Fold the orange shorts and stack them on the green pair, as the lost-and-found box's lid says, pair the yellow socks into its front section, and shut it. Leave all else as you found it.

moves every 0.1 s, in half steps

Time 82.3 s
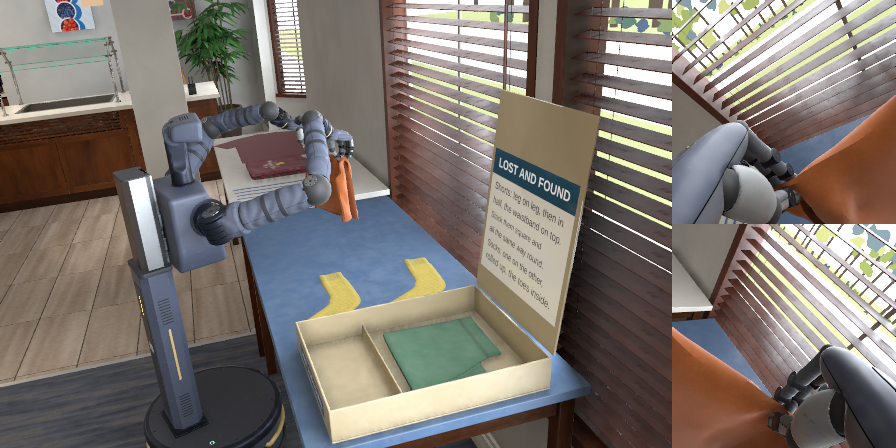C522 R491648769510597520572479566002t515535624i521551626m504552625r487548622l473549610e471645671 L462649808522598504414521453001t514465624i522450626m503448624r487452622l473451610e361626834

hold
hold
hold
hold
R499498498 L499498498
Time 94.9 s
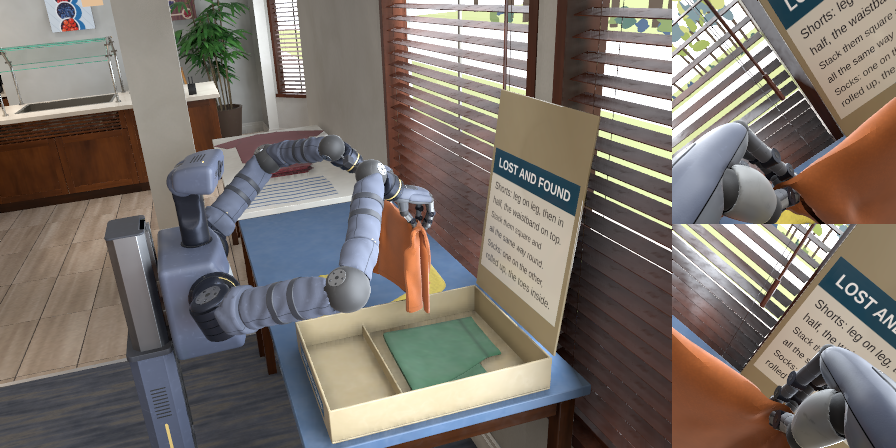C522 R540648596516597515589479540000t515537623i523552626m505552626r487547622l473549610e492645512 L525649642522598497404521482001t514464624i522450626m504447625r487452622l473451610e434626699

R498498501m502487493 B500500445
B500500449
B500500454
R498498501t506538479 B499500460
L498498504 B499500465
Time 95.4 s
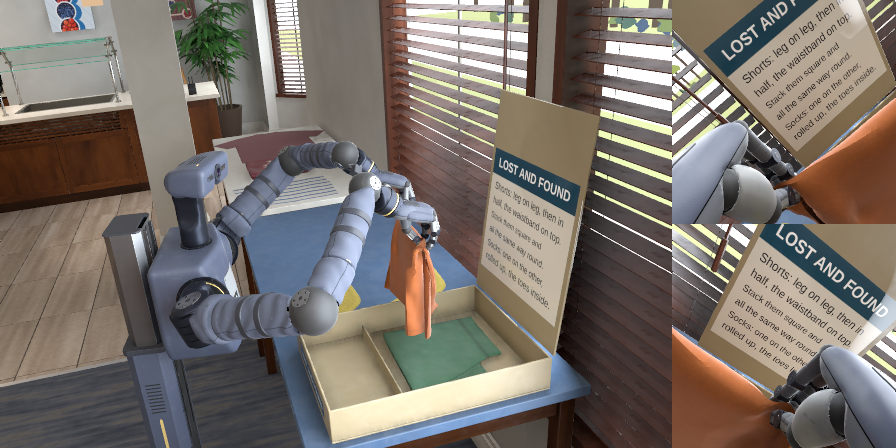C522 R538648568518598512595479524000t514538623i522552626m501552626r487547622l473549610e476645494 L532649617521598493402521500001t515464625i522450626m504447625r487453622l473451610e454626688

B500500470
B501500476
R501500502 B500500482
B500500487
R498498504 L498498504 B500500493
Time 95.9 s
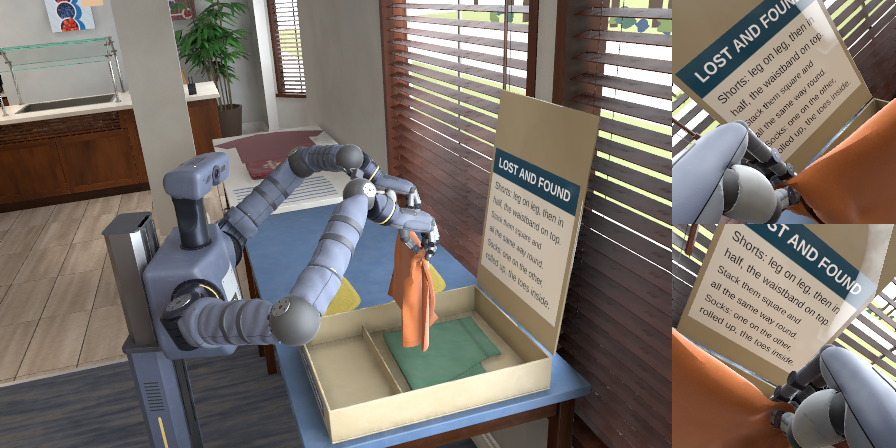C522 R536648557519597511596479517000t514538623i522552626m501552626r487547622l473549610e467645486 L534649606520598491402521507001t515464625i522449626m504447625r487453622l473451610e462626682

hold
hold
hold
hold
hold
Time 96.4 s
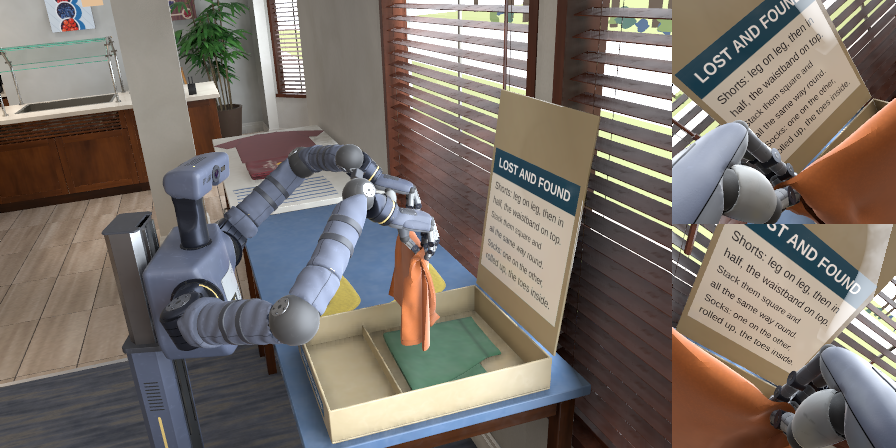C522 R536648557519598511596479517000t514538623i522552626m501552626r487547622l473549610e467645486 L534649606520598491402521507001t515464625i522449626m504447625r487453622l473451610e463626682

hold
hold
hold
hold
hold
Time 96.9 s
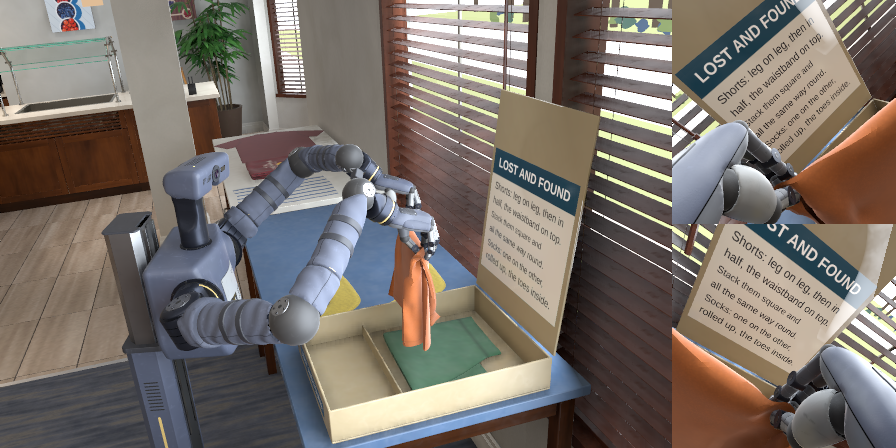C522 R536648557519598511596479517000t514538623i522552626m501552626r487547622l473549610e467645486 L534649606520598491402521507001t515464625i522449626m504447625r487453622l473451610e463626682

hold
hold
hold
hold
hold
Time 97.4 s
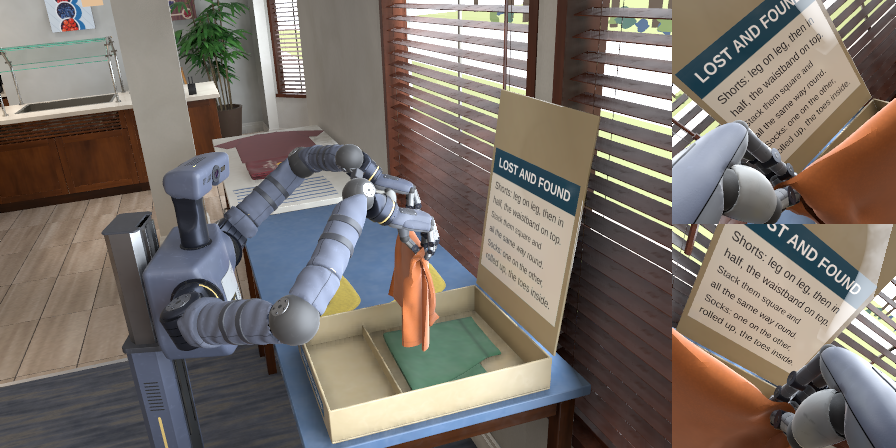C522 R536648557519598511596479517000t514538623i522552626m501552626r487547622l473549610e467645486 L534649606520598491402521507001t515464625i522449626m504447625r487453622l473451610e463626682

hold
hold
hold
hold
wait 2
R507502500500498500500 L506500501500498500500
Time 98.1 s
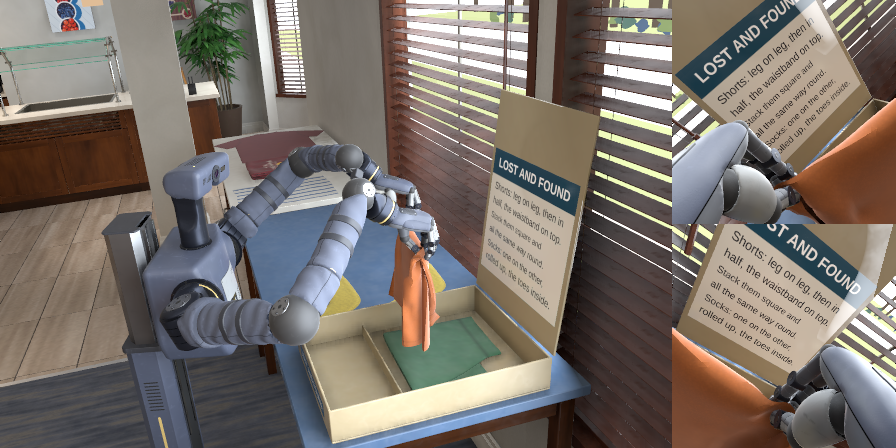C522 R536648557519598511596479517000t514538623i522552626m501552626r487547622l473549610e467645486 L534649606520598491402521507001t515464625i522449626m504447625r487453622l473451610e463626682

R519504500501496497500 L511504502501496497500
R535508499501494494500 L522508500501494494500
R548510497500492493500 L535510499500492493500
R561516499501490490500 L547514498499490491500
R572522501502490489500 L555522500501490490500
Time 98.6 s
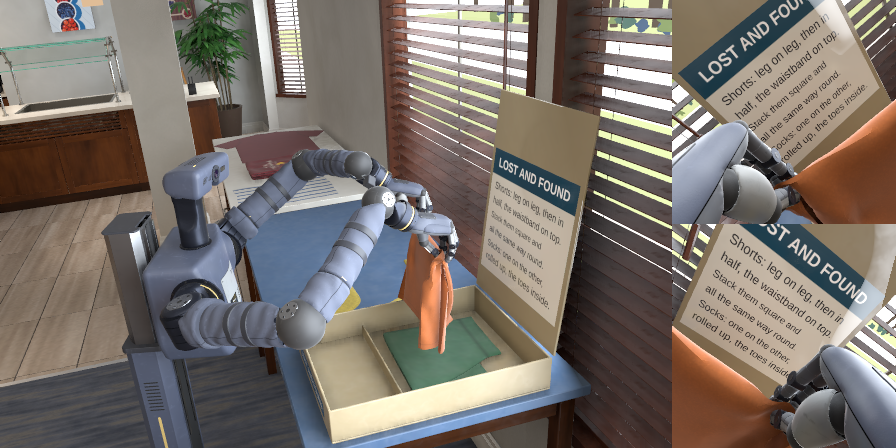C522 R547651557524596513594474523000t514538623i522552626m501552626r487547622l473549610e470649488 L542651606526596493403526501001t515464625i522449626m504447625r487453622l473451610e465627679

R580526503502490489500 L562526500502490489500
R588530503501490487500e522522526 L568530499503490486500e521512470
R589534505501490487500e520522530 L572534501503490486500
R588536503501492487500 L572536504502490489500
R584540505502494489500 L570538505502494489500
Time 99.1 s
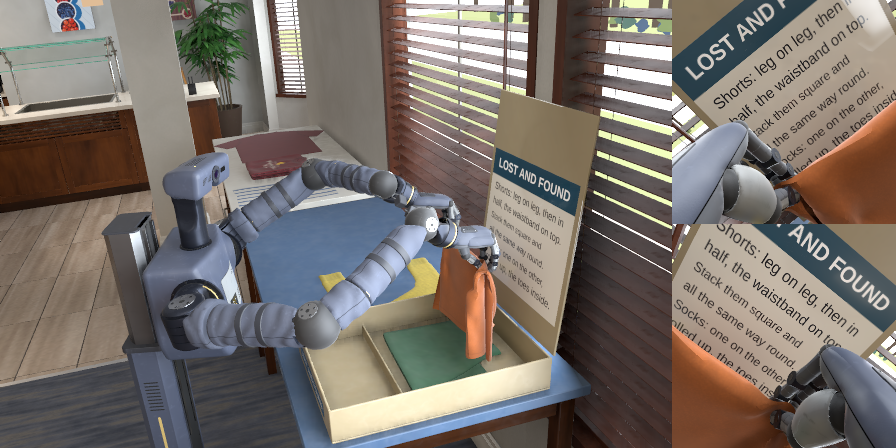C522 R571660558532593517588464531000t514538623i522552626m501552626r487547622l473549610e476655497 L561660606536593498407536492001t515464624i522449626m504447625r487453622l473451610e472632670

R576540508504496488500 L571540507502498489500
R566540507502500489500 L565540508501498490500
R558538505502500492500 L556538506500498493500e518526476
R545534507501500494500 L545534507501500494500t506458477
R532532505 L532530505
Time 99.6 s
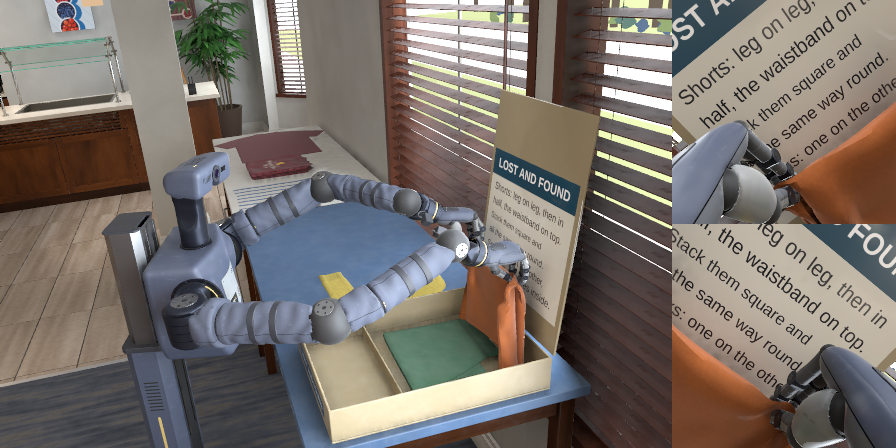C522 R589671560538591519585458532000t514538623i522552626m501552626r487547622l473549610e482661509 L578671608542591500410542491001t515464624i522449626m504447626r487452622l473451610e478640663

R511528502 L509530503501500497500
R489526498501500497500 L488528500
R463524491 L464526492
R445528485 L445526485
R434534483e468520421 L434532486e488492529
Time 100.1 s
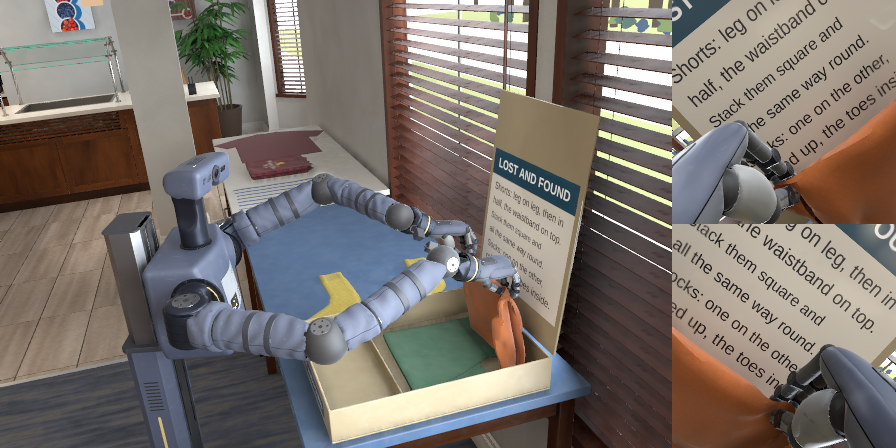C522 R583680558539590519584456532000t514538623i522552626m501552626r487547622l473549610e479667501 L571680606543590500410543491001t515464624i522449626m504447626r487452622l473451610e478643667

R429542482 L430540483
R427546483 L430546483
R429552482 L430554483
R431556482 L431556485
R433558484 L433556484e502512506
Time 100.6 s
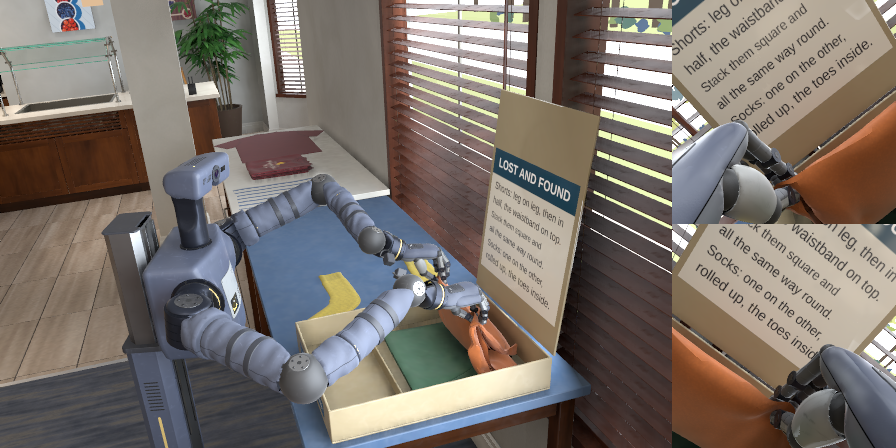C522 R564694554540590519584456532000t514538623i522552626m501552626r487547622l473549610e468675482 L552694602544590500410543491001t515464624i522449626m504447626r487452622l473451610e477646673

R434558483 L435558485e504514500
R437558484 L438558485e506520498
R441558486 L441558486e508522495
R444556486 L444556486e509522492
R445552488 L446550487e510522489
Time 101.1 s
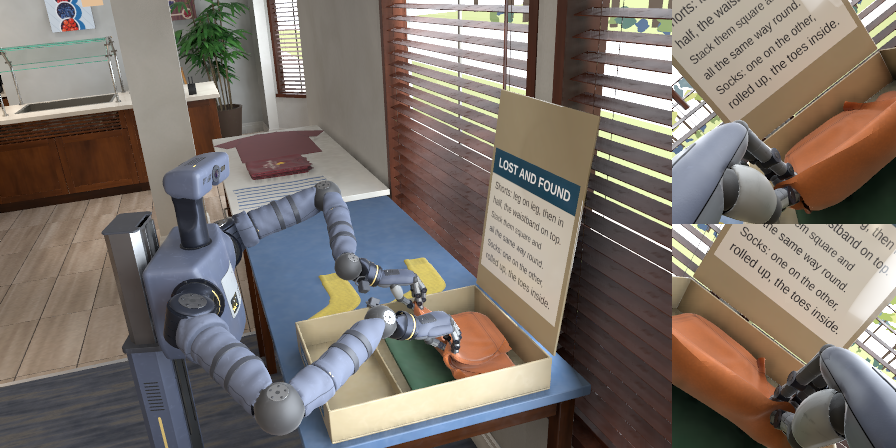C522 R547710550539590520584456532000t514538623i522552626m501552626r487547622l473549610e457683471 L536710598544590500410543491001t515464624i522449626m504447625r487452622l473451610e479651672

R447548489 L447548489e510526489
R452542488 L452542488e509522487
R457538489 L457538489e508520483
R463530491 L463530491e507516486
R468524492 L467526493
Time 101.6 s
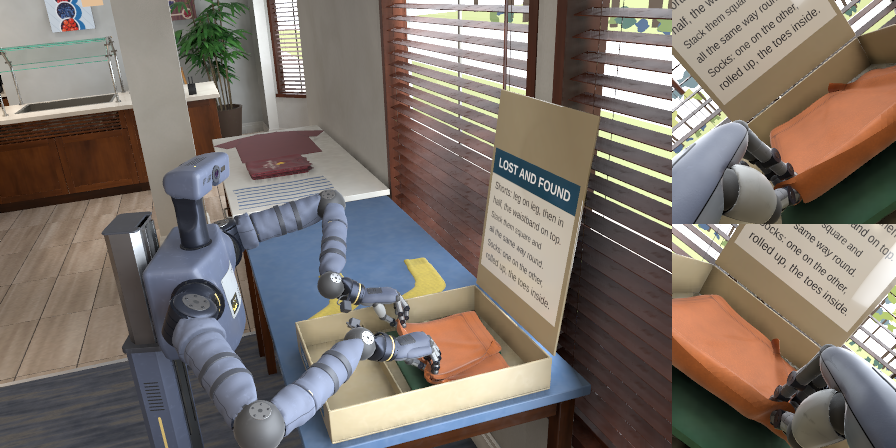C522 R535720547539590520584456532000t514538623i522552626m501552626r487547622l473549610e447688466 L524720595543590500410543491001t515464624i522449626m504447625r487452622l473451610e481657668

R475518495 L473518496
R481512496 L479512497
R489506498 L489506498
hold
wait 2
R497500499t506537480i495473486 L497500499t506459478
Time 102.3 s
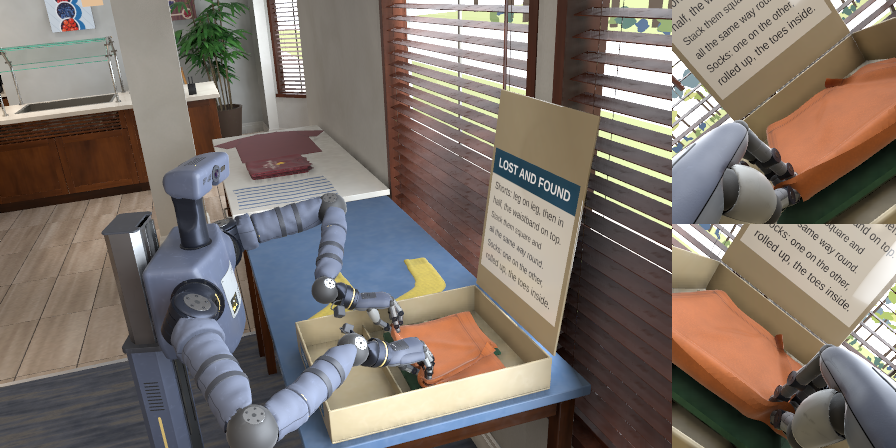C522 R532723546539590520584457532000t514538623i522552626m501552626r487547622l473549610e444689464 L520723594543590500410543491001t515464624i522449626m504447626r487452622l473451610e482659667

R497502499t504526488i497484492m503494495r499506501l498505501 L497502499t504471487i498514494m500503497r500493501l498494501
R497502499499500503500t502501499i499505499m503510500r499517501l497518501 L497502499t501497498i499493500m500488500r499483501l497481501
Rt501482501i499518500m502520499r499525500l499525500 L497502499499500503500t500518501i500477500m500482500r499475500l499474500
R497500499t500478501i498521499m502516499r501520499l501519499 Lt500522501i499478500m500484500r500482499l501479499
Rt500478501i498519499m501515500 L498500501t500522500i498478497m500484500r502491499l501490499
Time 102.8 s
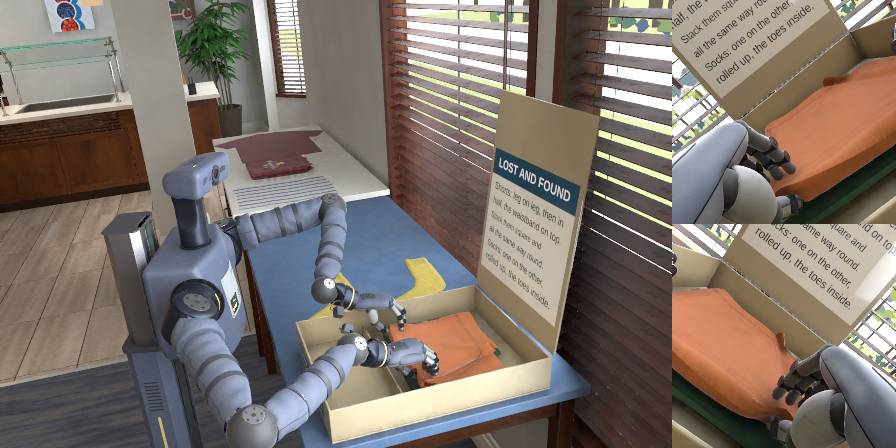C522 R531723546538591519585458532027t515526624i522567626m504569625r486570622l471572610e444689464 L520723594542591500410542491030t515476625i522431626m504431625r486430622l471427610e482659667

R498500501499500503500t500492500i499508499m500506500r501505500l501505499 L498500501499500503500t500508499i499492499m500492500r501493499l501494499
R498500501t500499500i500501500r500502500 L497500499t500501499i499498499m500496500
R497500499t500502500 Li500502501
R497500499498500501500 L497500499498500501500m500501500
R497500499
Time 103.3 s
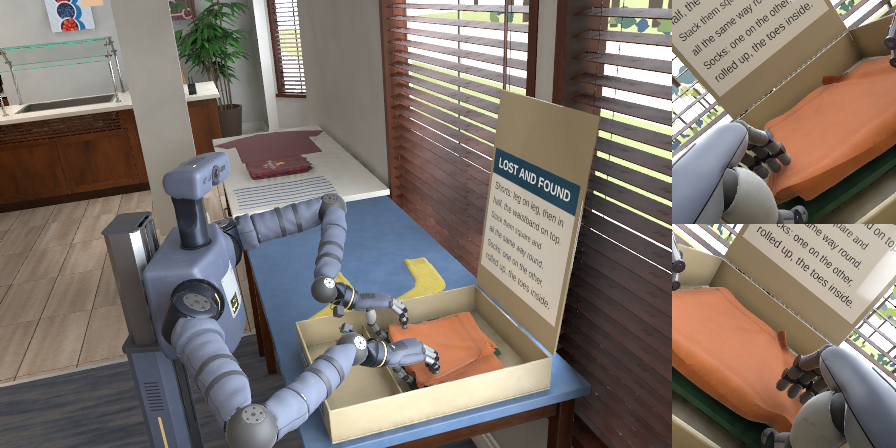C522 R530723546537591519585459532041t515518624i521575626m504575625r487574622l472577609e444688464 L519723594541591500409541491045t515483624i521423625m504423625r487423621l472421609e482660667

R496498500499500503500 L497498499499500503500
R489490498 L489488498
R483476496499500503500 L482476498499500503500
R482468498499500506500 L482470498499500506500e495472503
R484464498499500506500 L486464497499500506500e494470506
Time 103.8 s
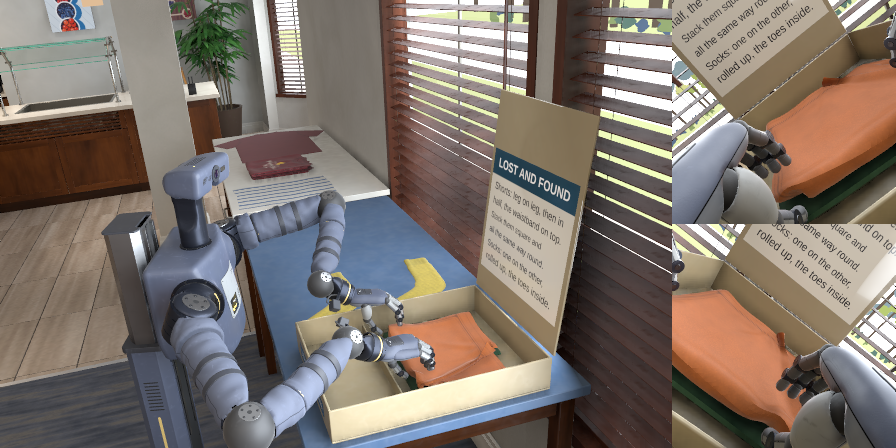C522 R527719546534592518587462532041t515519624i521574626m504574625r487575622l472577609e443686462 L516719594538593499408538490044t515483624i521424626m504424625r487423621l472421609e481656668

R490464499497500507500 L489464498500500507500e494476506
R493462500498500508500 L493464500498500508500e492478510
R496464500498500508500 L496464500498500508500
R497466499498500508500 L497466499498500508500
R500480500 L500478500
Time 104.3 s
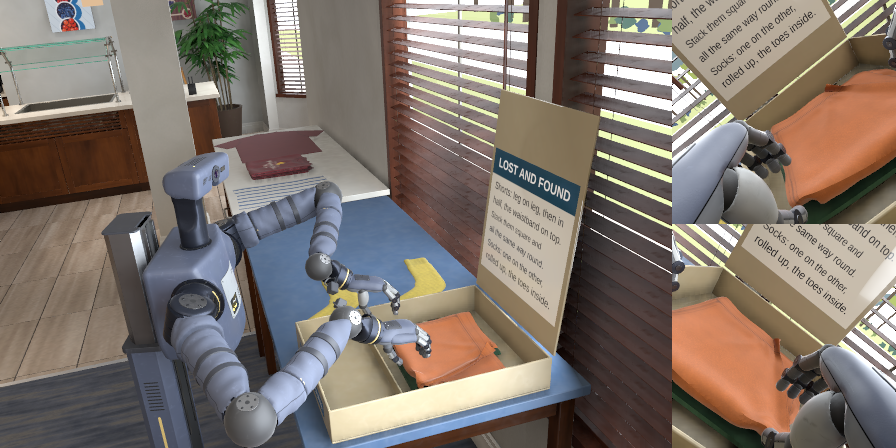C522 R525709545527595516589469533041t515519624i521574626m504574625r487575622l472577609e445680462 L514709593531595497405531490044t515483624i521424626m504424625r487423621l472421609e479650670

R500494500
hold
hold
hold
R500490512498500501500e514486507 L501488513502500503500
R500478522495500503500e526484514 L505474526502498506500
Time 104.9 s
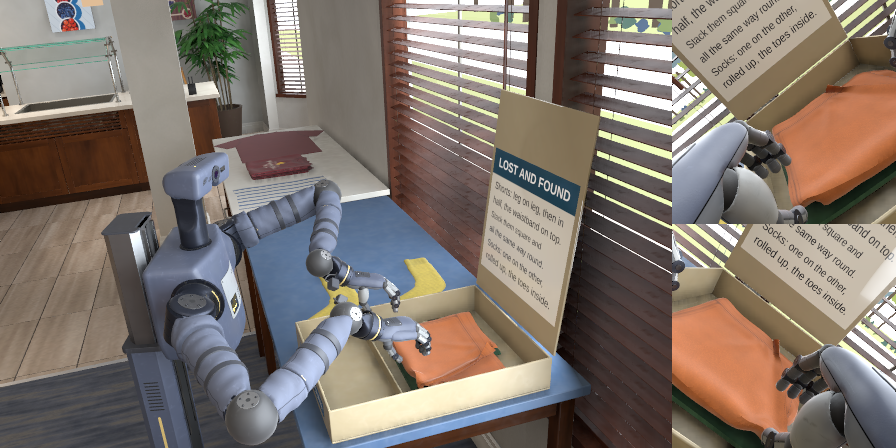C522 R525708546526595516589470533041t515519624i521574626m504574625r487575622l472577609e446679463 L514708594530595498405529490044t515483624i521424626m504424625r487423621l472421609e478649672

R500472529493500504500 L507466536503498508500
R500472533493500504500 L507466541504498509500
R499474536493500504500 L510470541505496511500
R499476539493498504500 L513476546505496511500e477482534
R501484542494498506500 L512488552503496508500e475490542
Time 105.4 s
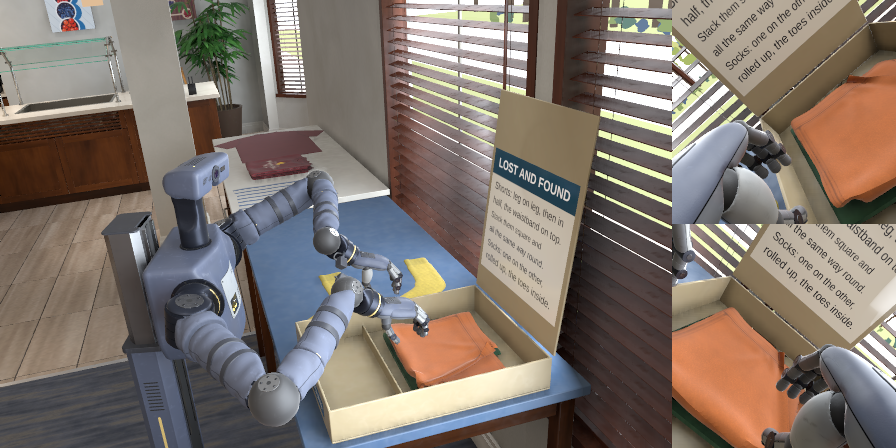C522 R525701555522597510590476535041t515519624i521574626m504574625r487575622l472577609e457675470 L516699606521598502403521488044t515483624i521424626m504424625r487423621l472421609e473644681

R500494548494496506500 L514496558502498506500e472500549
R499498550495494503500 L515502564499498506500
R500500552498494504500 L517502567499498506500
R499500558498492504500 L518502569500498504500
R499500560498492504500 L521502572500498504500
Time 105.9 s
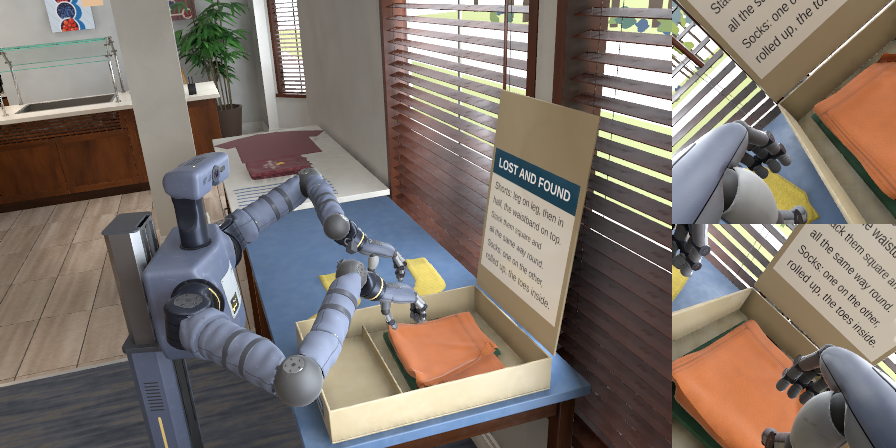C522 R525700568517598508590481540041t515519624i521574626m504574625r487575622l472577609e467674481 L520699621516599502402516486044t515483624i521424626m504424625r487423621l472421609e464647696

R499500565498492504500 L521502577499498506500e457512552
R500500567496492505500 L523504580499498506500e457510547
R498500568496492505500 L526504581499498506500e459512540
R500502569498492504500 L527504582499498506500
R500502569498490504500e528492558 L525504584499498506500
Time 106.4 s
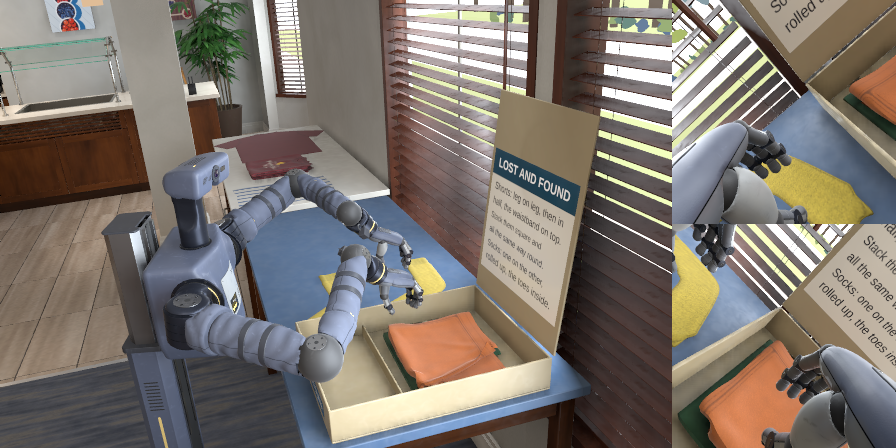C522 R525700588512599506586487549041t515519624i521574626m504574625r487575622l472577609e477673496 L527700645510600501402510484044t515483624i521424626m504424625r487423621l472421609e453651708

R501502571498490504500e526490562 L525504584499498506500
R501502571498492504500e523490561 L524506582499498506500
R500504569499492506500 L525508579500498504500
R500504567499492506500 L525510579500498504500
R502502565498490504500 L524508577
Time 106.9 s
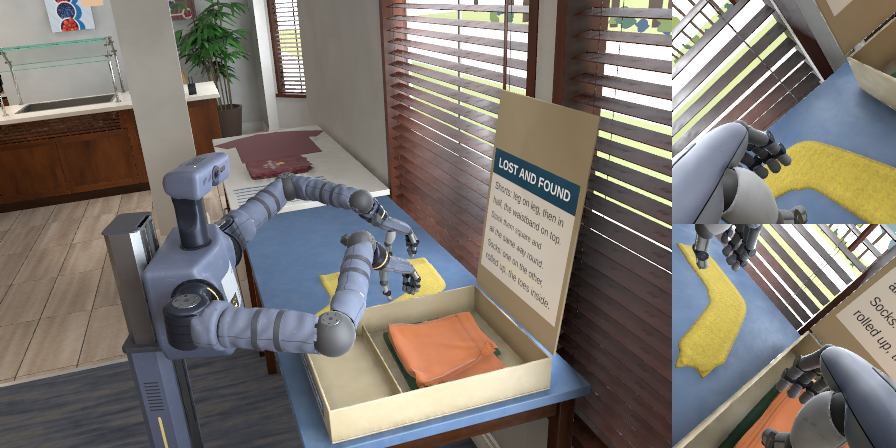C522 R525701607506600504582493556041t515519624i521574626m504574625r487575622l472577609e483671514 L534702668504600501402504482044t515483624i521424626m504424625r487423621l472421609e445655715

R501504561498490504500 L521512577
R500502559498492504500 L522514574500500500500e485506510
R501504557498492504500 L521518572499500503500
R503508553499492503500 L521520570
R503514548498492501500 L520524568
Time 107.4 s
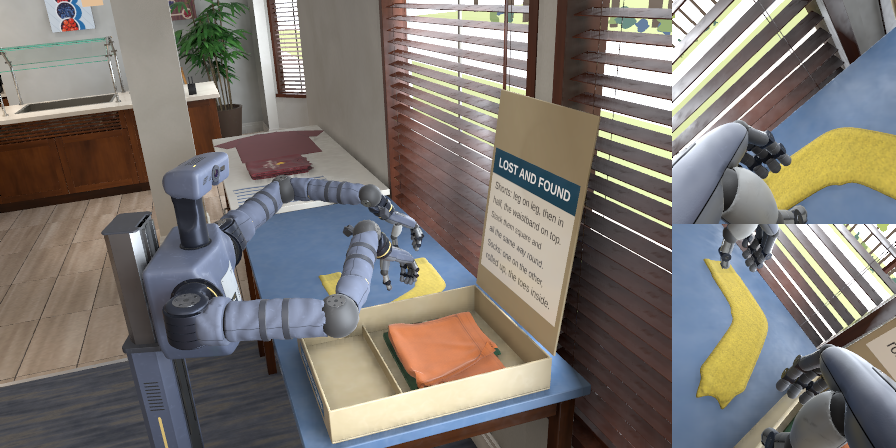C522 R525703623502600502578497563041t515519624i521574626m504574625r487575622l472577609e486670530 L541707688502600500402502483044t515483624i521424626m504424625r487423621l472421609e441658717

R503520546498494501500 L521524565500498500500
R502526544500494500500 L520524564501498502500
R502532539500494500500e498508537 L519522559501500502500
R504536536500494500500e497502533 L517522556
R505536533500494500500e497496528 L515522552500500500500
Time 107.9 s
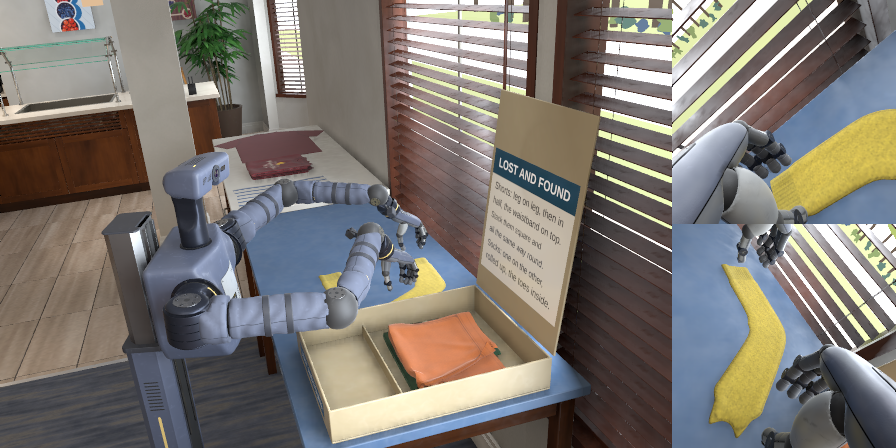C522 R526710635501600500573499568041t515519624i521574626m504574625r487575622l472577609e485672541 L546714706501600500402501482044t515483624i521424626m504424625r487423621l472421609e443661717

R502534532500494500500e497488528 L514522548
R501532528500494500500e496488524 L514520543500500500500
R502528522500496500500e496498524 L513518539
R503526519500496500500 L510514534501500502500
R502516511 L505508518
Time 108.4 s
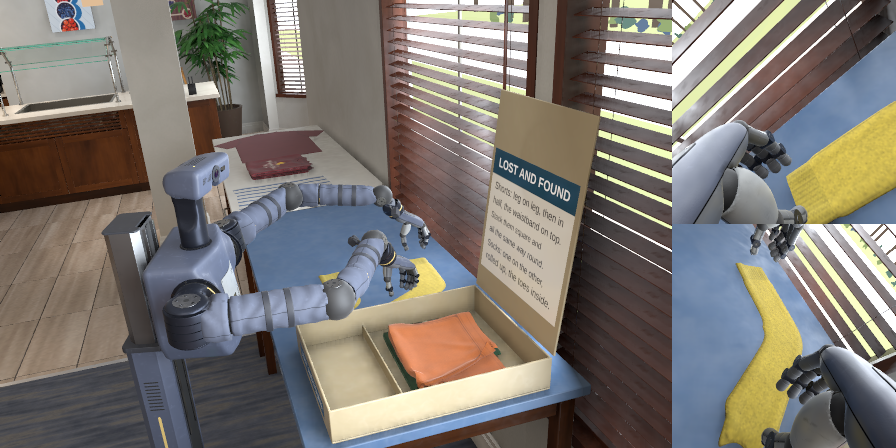C522 R527719643500600500570500571041t515519624i521574626m504574625r487575622l472577609e484671549 L550719718500600500402500482044t515483624i521424626m504424625r487423621l472421609e446664715

R499504503
hold
hold
R500500500
hold
L501500502
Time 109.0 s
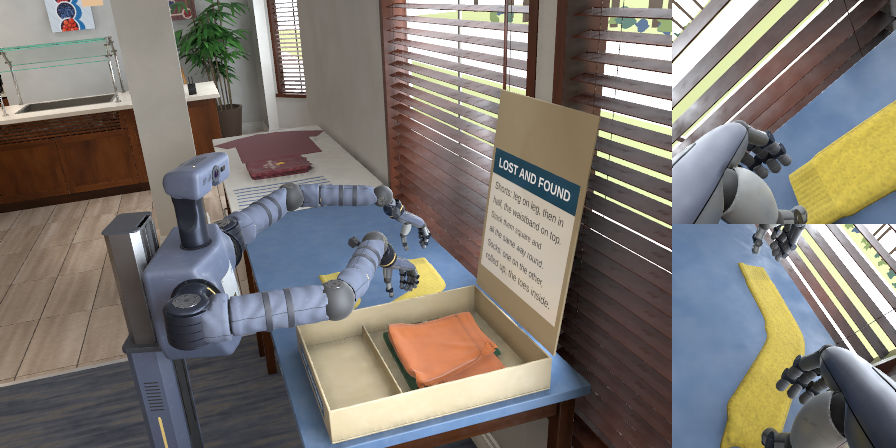C522 R527720643500600500570500572041t515519624i521574626m504574625r487575622l472577609e484672549 L550720718500600500402500482044t515483624i521424626m504424625r487423621l472421609e446664715

L503500501
hold
hold
hold
R495518496 L499518498
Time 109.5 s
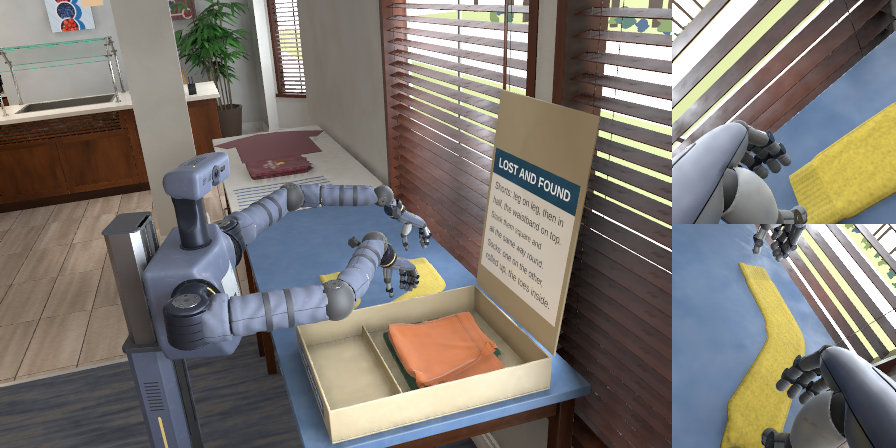C522 R527720643501600500570499572041t515519624i521574626m504575625r487575622l472577609e484672549 L550720718500600500402500482044t515483624i521424626m504424625r487423621l472421609e447664715

R492536495 L500536496e503504498
R493542497 L500542496
R497538499 L502536499
R500532500 L500532500
R498526501 L500526500
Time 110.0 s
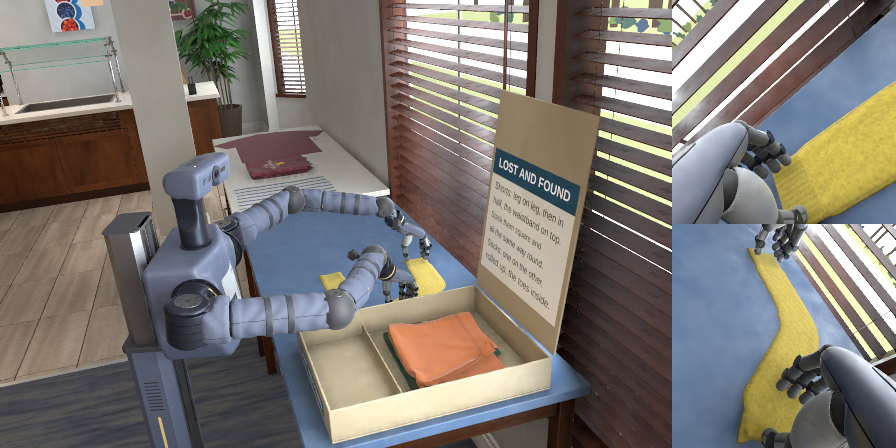C522 R526730643500600500570500572041t515519624i521574626m504574625r487575622l472577609e484677548 L550730718500600500402500482044t515483624i521424626m504424625r487423621l472421609e448667714

R499518498 L500518500
R501512497 L499512498
R500508500 L499506498
R500504500 L500504500
hold
hold
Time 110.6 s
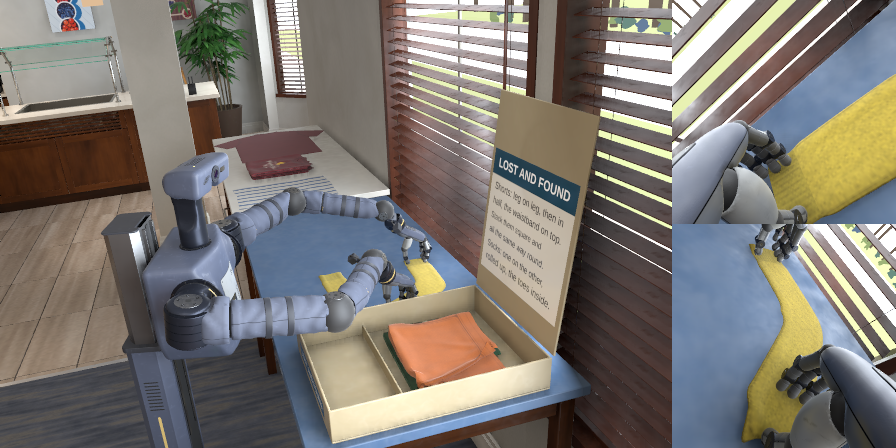C522 R526733642501600500570499572041t515519624i521574626m504574625r487575622l472577609e483679548 L550733718500600501402500482044t515483624i521424626m504424625r487423621l472421609e448668714

hold
hold
R501502502t500505500i500494500m500495500r500495500l500495500 Lt500495500i500506499m500504500r500505500l501505500
R503502505 Li500506500m500504500
R503502505r500495500l501495500 Lm500504500l500505500
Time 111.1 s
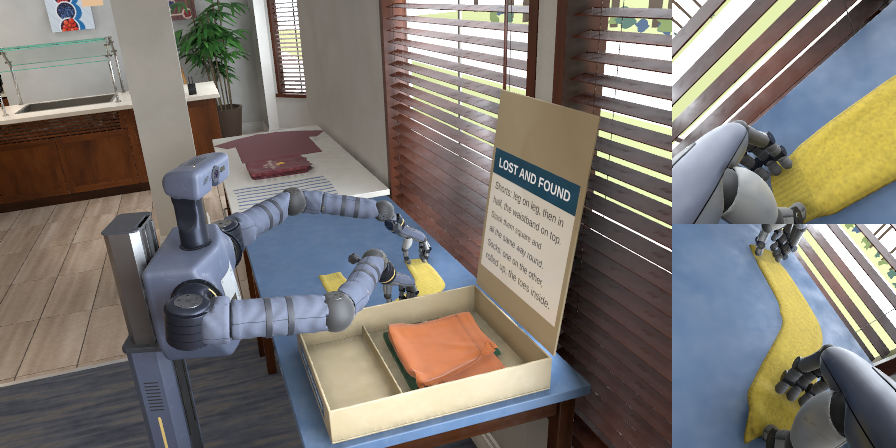C522 R526733643501600500570499572032t515523624i521570626m504570625r487570622l472572609e483679549 L550733718500600501402500482036t515480624i521429625m504428625r487427621l473425609e448668714

R505502504t500503500i500494500m500495500r500495500l501495500 Lt500496500i500504500m500504500r500504500l500505500
R505502504t500503500i500494500r500495500l500495500 Li500505500m500504500r500504500l500505500
R505502504t500503500i500494500m500496500r500495500l500495500 Lt500497500i500505500m500504500r500504500l500505500
R505504504t500504500i500494499m500495500r500495500l500495500 Lt500496500i500505500m500504500r500504500l500505500
R505504504t500504500i500494499r500495500l500495500 Li500505500m500504500r500504500l500505500
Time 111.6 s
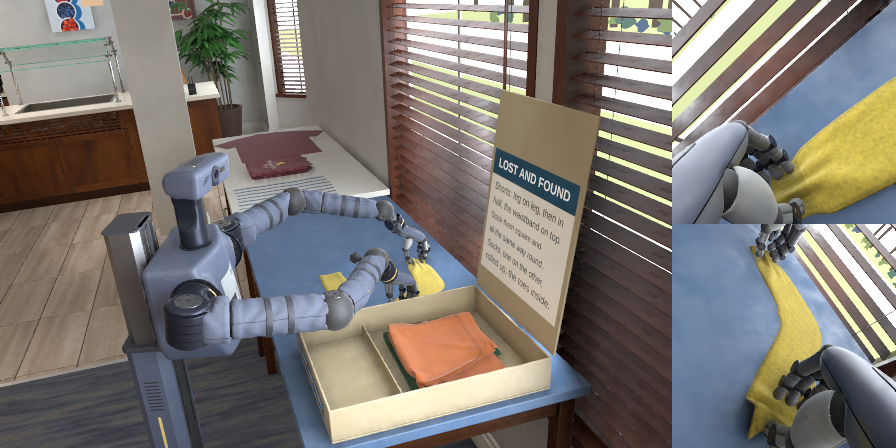C522 R528733644501600500570499572021t515527624i521562625m504564625r487563622l472565609e483679551 L550733718500600501402500482026t515475624i521435625m504434625r487433621l472433609e448668714

R505502504t500504500i500494500m500496500r500495500l500495500 Lt500496500i500505500m500504500r500504500l500505500
R505502504t500504500m500496500r500495500l500495500 Lt500496500i500505500m500504500r500504500l500505500
R505502504t500504500i500496500m500496500r500495500l500495500 Lt500496500i500506500m500504500r500504500l500505500
R505502504t500504500i500495500m500496500r500495500l500495500 Lt500496500i500506500m500504501r500504500l500505500
R505502504t500504500i500495500m500496500r500494500l500495500 Lt500496500i500506500m500504501r500504500l500505500
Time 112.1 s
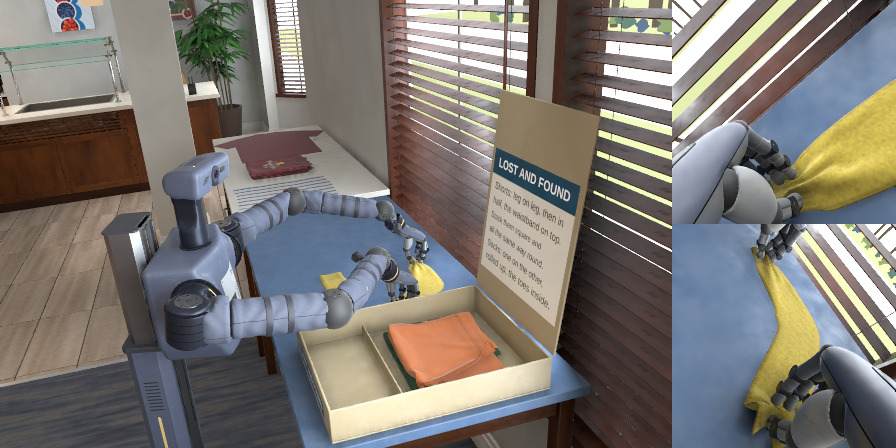C522 R529733645501600500570499572009t515532624i521555625m504557625r487555622l472557609e482680553 L550733718500600501402500482014t516470624i521443626m504440625r487439621l472441609e448668714

R503502505t500505500i500495500m500496500r500494500l500495500 Lt499496500i500506500m500505500r500504500l500505500
Rt499505500i500495499m500496500r500494500l500495500 Lt499495500i500506500m500505500r500504500l500505500
Rt499505500i500495499m500496500r500495500l500494500 Lt500495500i500507499m500505500r500505500l500506500
Rt500506500i500495499m500495500 Lt500495500i500507498m500505500r500505500l500506500
Rt500507499m500495500 Lt500494500m500505500r500505500l501505500
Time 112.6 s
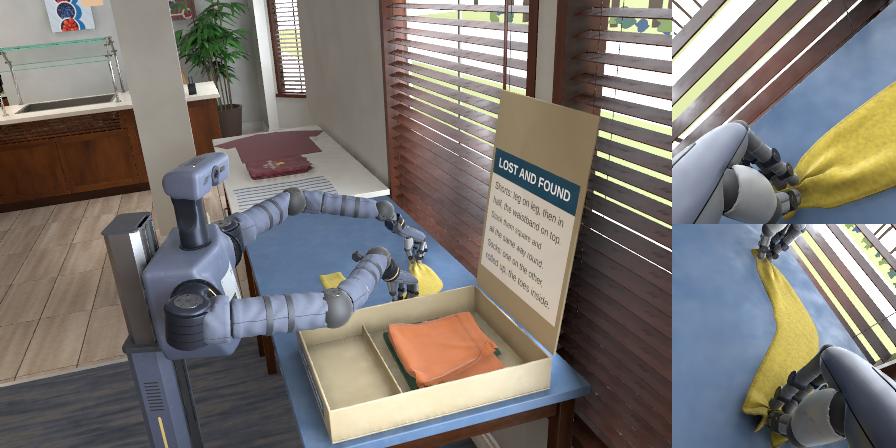C522 R529733646501600500570499572001t515535625i522550626m504552626r487548622l472549609e482680553 L550733718500600501402500482002t515466625i521450626m504447625r487446621l472449609e448668714

R502504499t500505499m500495500 Lt500493500m500505500r500505500
Rt500512496i499495498m501497498 Lt500497499m500505500r500505500
Rt502528489i498486494m501493496 Lt502481493i499510496m500505497r500505500
Rt505542479i497479490m501490494 Lt504466485i498518492m500509495
Rt506545475i496476488m501488494 Lt506455475i497524487m501511493
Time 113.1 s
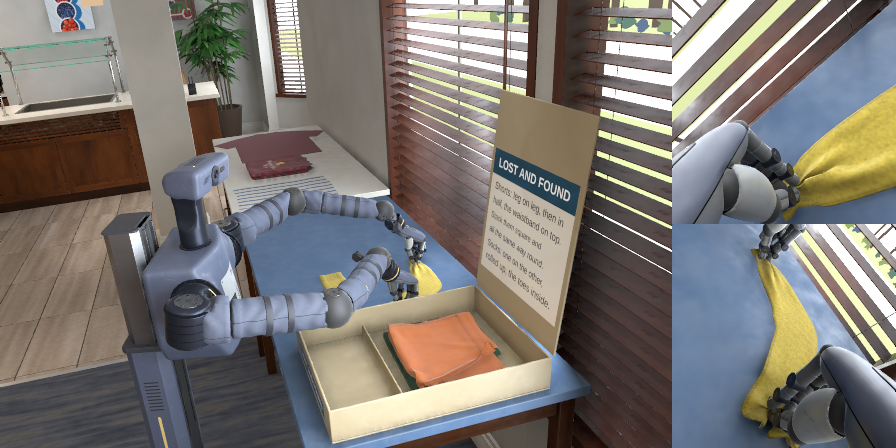C522 R529733646501600500570499572000t514540625i523549625m503550625r487547622l472549609e482680553 L550733718500600500402500482000t514463625i521450625m503451625r487453622l473451609e448668714

hold
Ri496476487
Rt508542476m503488494
hold
Ri496475487
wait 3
Rm504487494
hold
Lt507457476i497525487m503511494
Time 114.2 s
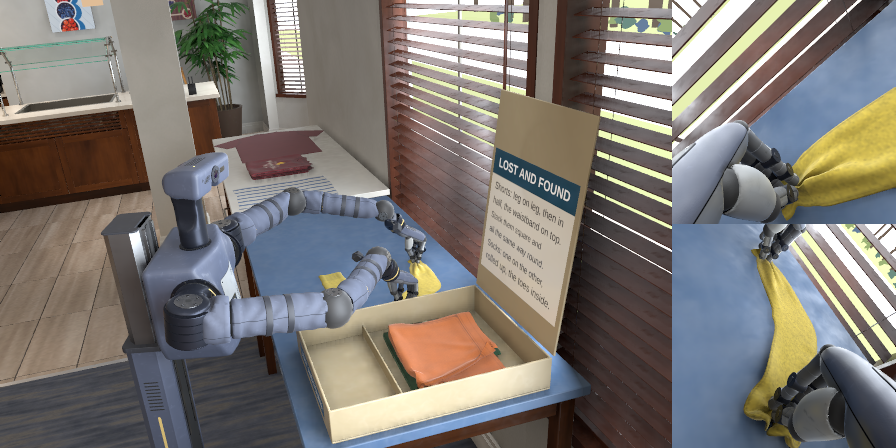C522 R529733646501600500570499572000t513542624i522550626m501550626r487547622l472549609e482680553 L550733718500600500402500482000t514462624i521450626m502452625r487453622l473451609e448668714

Rm504487493
R500500500t507541476 L500500500
R500496500 L500496500
R500490500 L500488500m501513493
R497482499 L497480499
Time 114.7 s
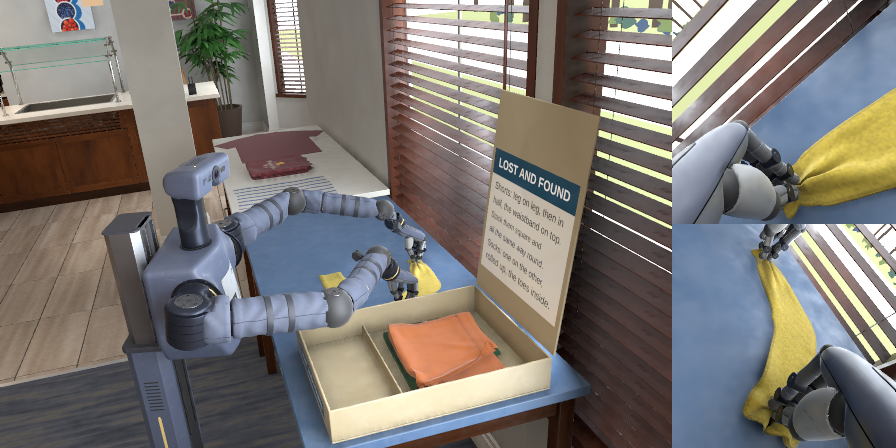C522 R529732646500600500570500572000t513543624i522550626m501550626r487547622l472549609e482679553 L550732718500600501402500482000t515461625i522450626m505451626r487453622l473451609e448668714

R493474497 L492474498
R489470498e503478491 L489472498
R486470497 L486470497t508460476
R483472496 L483472496m504515492
R483478496 L483480496t508462477
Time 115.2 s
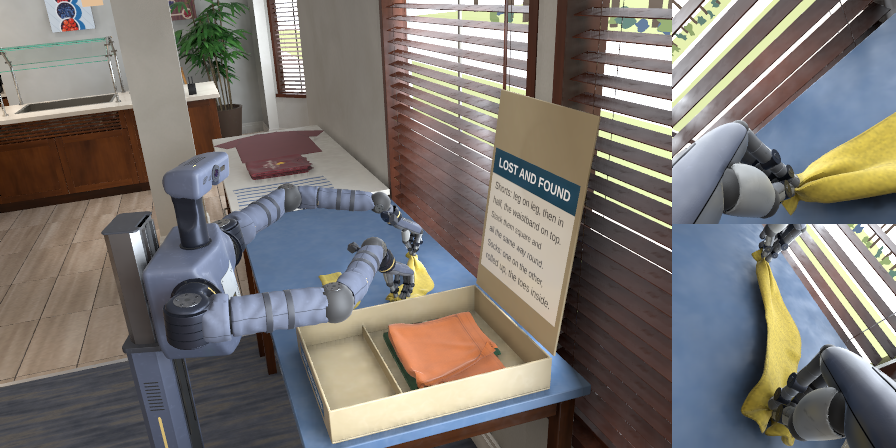C522 R526725645501600500570499572000t513543624i522550626m501550626r487547622l472549609e483674551 L547725717500600501402500482000t513456623i521452625m501449627r487453622l473451609e444665717

R486484497 L486484497
R492492498 L490492499
hold
hold
R499500498
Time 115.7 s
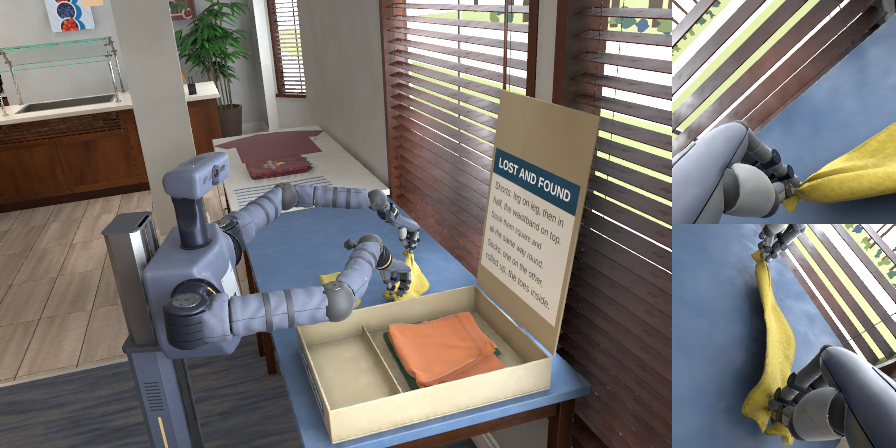C522 R524722645501600500570499572000t513543624i522550626m501550626r487547622l472549609e484673550 L545722717500600501402500482000t513456623i521452625m502449627r487453622l473451609e441664718

hold
hold
R500500500
hold
B499500500
B490500500
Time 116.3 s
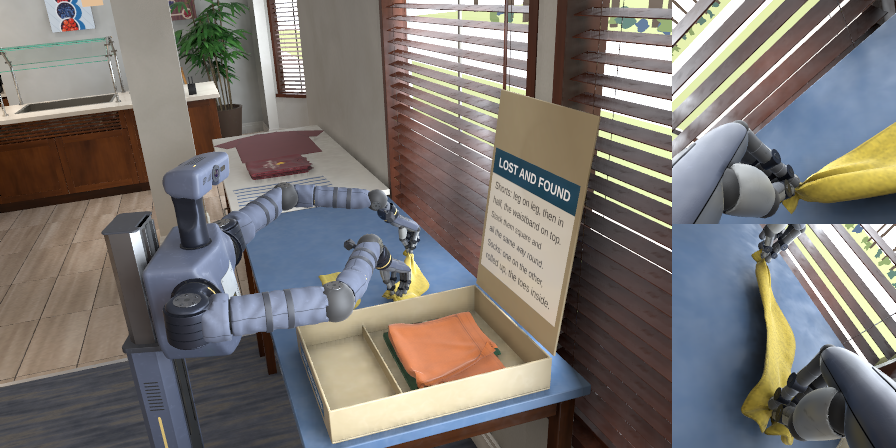C522 R524722645500600500570500572000t513543624i522550626m501550626r487547622l472549609e483673550 L545722717500600500402500482000t513456623i521452625m502449627r487453622l473451609e441664718

B476500499
L493494500499500498500 B464500499
L490490499 B461500500
B467500500
B482500500
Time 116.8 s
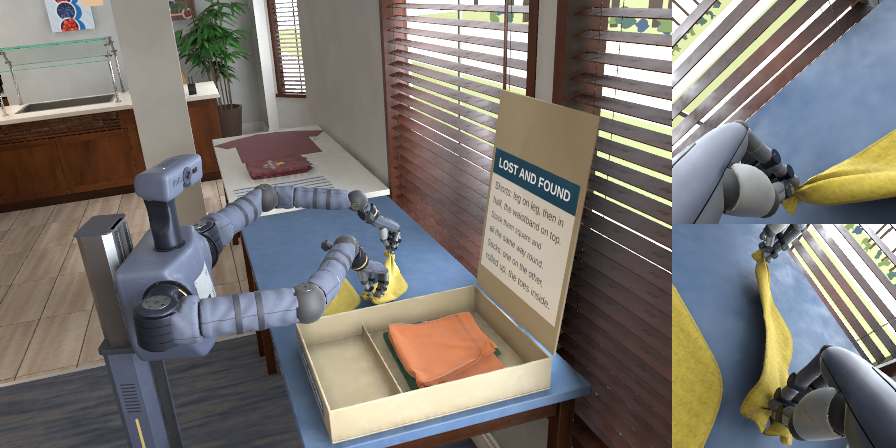C522 R505721645501600500570499572000t513543624i522550626m501550626r487547622l472549609e466673550 L527721717501600500402501482000t513456623i521452625m502449627r487453622l473451609e424664718

hold
hold
hold
hold
R494496499500500500500
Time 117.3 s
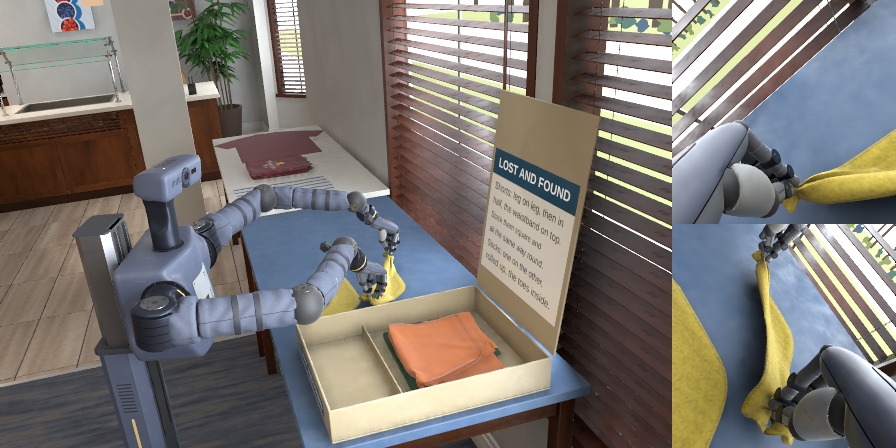C522 R506722645501600500570500572000t513543624i522550626m501550626r487547622l472549609e465673549 L527722717500600500402500483000t513456623i521452625m502449627r487453622l473451609e423664718

hold
hold
hold
hold
R495498492 L493498493
